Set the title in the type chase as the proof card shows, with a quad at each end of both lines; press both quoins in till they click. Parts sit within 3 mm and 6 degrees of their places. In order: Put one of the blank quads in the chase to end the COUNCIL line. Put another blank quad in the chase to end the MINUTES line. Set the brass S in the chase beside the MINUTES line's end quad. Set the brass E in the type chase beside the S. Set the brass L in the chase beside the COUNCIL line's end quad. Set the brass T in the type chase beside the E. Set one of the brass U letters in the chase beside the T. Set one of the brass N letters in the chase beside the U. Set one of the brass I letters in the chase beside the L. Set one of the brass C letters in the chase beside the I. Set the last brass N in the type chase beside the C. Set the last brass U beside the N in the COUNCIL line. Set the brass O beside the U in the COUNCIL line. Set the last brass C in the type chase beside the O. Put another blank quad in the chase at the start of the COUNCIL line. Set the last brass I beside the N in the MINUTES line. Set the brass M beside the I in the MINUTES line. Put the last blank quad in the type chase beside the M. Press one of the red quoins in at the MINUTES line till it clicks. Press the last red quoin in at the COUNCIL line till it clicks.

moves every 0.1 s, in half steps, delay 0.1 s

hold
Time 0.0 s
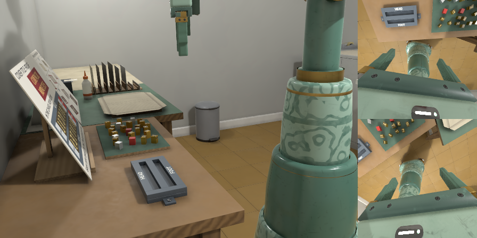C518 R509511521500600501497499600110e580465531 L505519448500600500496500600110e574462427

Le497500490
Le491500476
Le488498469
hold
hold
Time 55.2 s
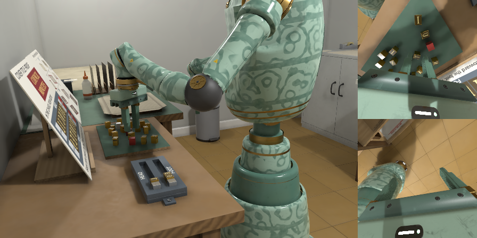C518 R523611647500600500504500600110e591532656 L464580484500600500439500421026e517542438

L502520500500498500500
L500512500
L500506500500500500474
hold
hold
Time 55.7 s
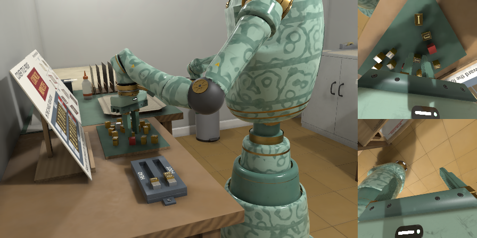C518 R523611647500600500504500600110e591532656 L464583484500600500439500421016e518543439

hold
L500498500
L500484500
L502468498
L502462496500496500500
L503466490500486502500
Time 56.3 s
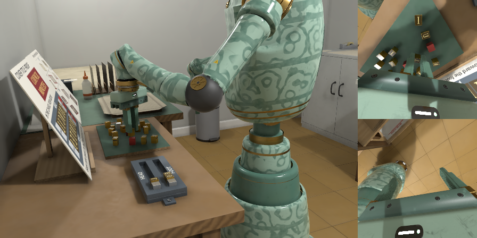C518 R523611647500600500504500600110e591532656 L464578484500600500440500420016e516540437

L512474469500460502500e508482466
L523478447500432504500e525480445
L532484424500414506500e544474428
L537490410500404506500e560466419
L539494404502402506500e568462420
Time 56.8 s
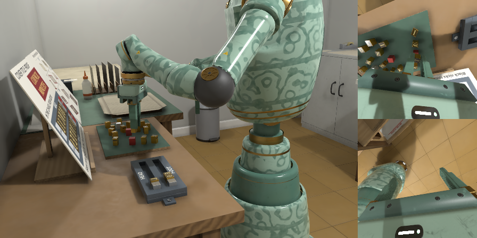C518 R523610647500600500504500600110e591532656 L471573468495600499500499400016e525533421

L541496402504400508500e576458422
L541496402504400508500e578450428
L541496402506400508500
L541498402508400508500
L541500404508402508500
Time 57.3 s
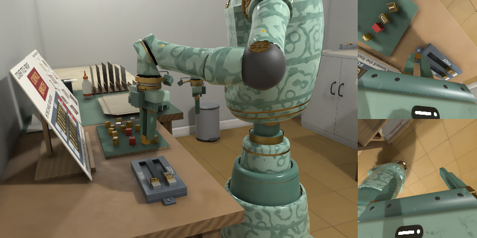C518 R523610647500600500504500600110e591532656 L482572441489599497582507443016e547517402

L539504408509404510500
L536510414509408510500
L528512426511416509500e498338496
L523512439511426509500
L516508459506448506500
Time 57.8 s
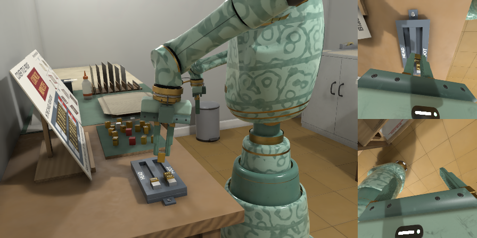C518 R523611647500600500504500600110e591532656 L491575420484599494596517521016e553479396

L509504482504476502500
L502502496
L500500500500498500500
hold
hold
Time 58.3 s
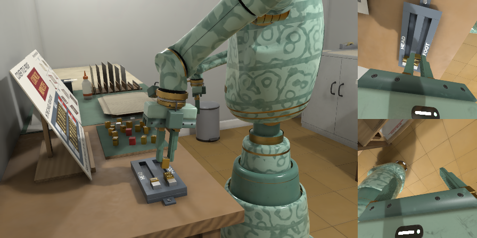C518 R523611647500600500504500600110e591532656 L492575417484598494593517533016e553477397

hold
L500512500
L502524498498500500500
L502522498
L500516500
L502510502
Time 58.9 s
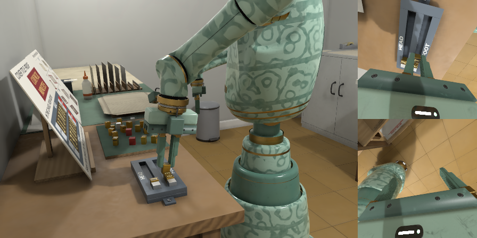C518 R523610647500600500504500600110e591532656 L492579417484598493593518532016e553482396

L506506502500500498500
L502506498503498486500
L500510496507498476500
L500510496509500478500
L500510498505502486500
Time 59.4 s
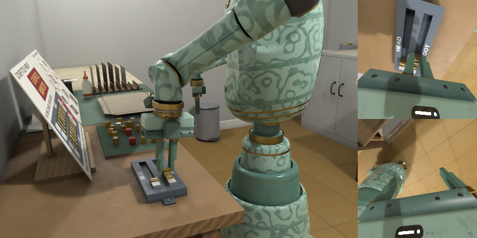C518 R523611647500600500504500600110e591532656 L492582416495600497594505533016e554494396

L500506500502502494500
L500502500500500498500
hold
hold
L502502500500500500510
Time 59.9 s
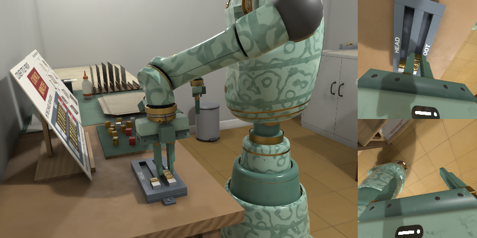C518 R523611647500600500504500600110e591532656 L492583416501600499594500533016e554498396

hold
hold
hold
L500496500
L500484500
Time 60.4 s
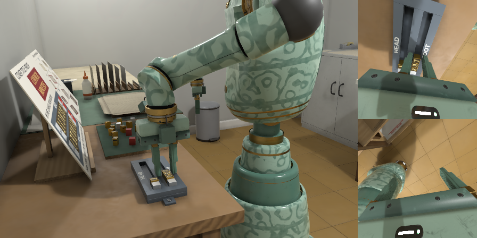C518 R523611647500600500504500600110e591532656 L492583416501600499594500533026e554498396

L498472502500498500500
L495470518500486500500
L488474541500472502500
L476482577502454500500
L464488610502438500500
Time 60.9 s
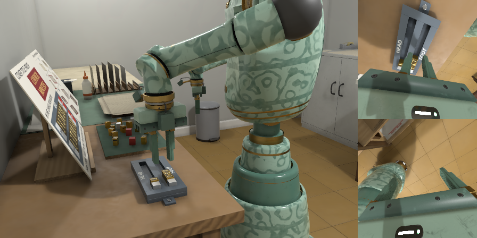C518 R523610647500600500504500600110e591532656 L489576425501600499585500552026e553504397

L455492633500432502500
L453494641500430502500
L455500641500428500500
L457506634500430500500
L464510614502436502500e426544574
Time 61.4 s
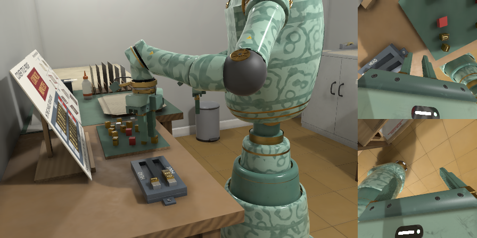C518 R523611647500600500504500600110e591532656 L477576462501600499536500593026e529528414

L473512588502446502500e449534561
L487510551502464500500
L495506518502484500500
hold
L502500500
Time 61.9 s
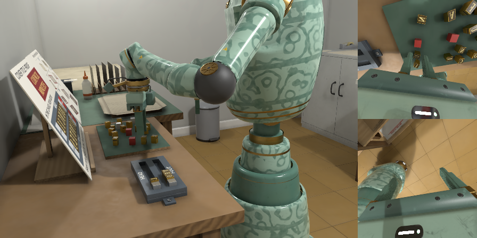C518 R523611647500600500504500600110e591532656 L473579475501600500510500600026e522533423

hold
hold
hold
L500506500
L498514500
L498518500
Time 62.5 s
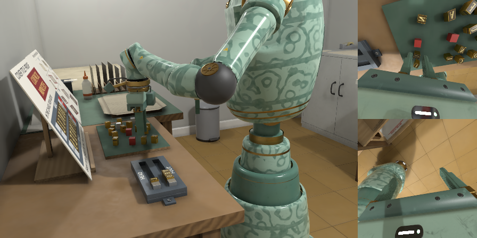C518 R523611647500600500504500600110e591532656 L473580475500600501510499600026e522533423

L500518500
L502514500
L502508500500502500474
L500502500
hold
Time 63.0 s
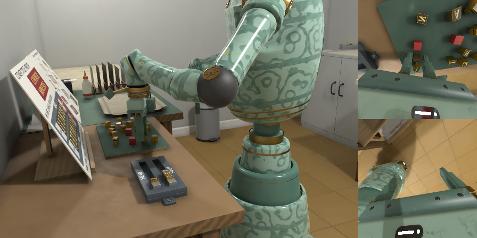C518 R523611647500600500504500600110e591532656 L473583475501600501510499599016e523535424

hold
L500496500
L500482500
L502468498
L504464496500504502500
